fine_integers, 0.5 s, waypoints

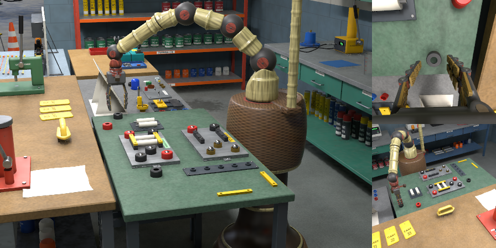R 692 -342 63, -1 0 -100, 100 -5 -1, 68. Base. Camera 1176 2330 832, -29 -91 -31, -95 31 0
69200,-34217,6304,-22764,-21599,92,6815,0,0,0

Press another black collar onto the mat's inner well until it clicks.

69225,-34331,2618,-22744,-21577,98,5414,3,-1,-1
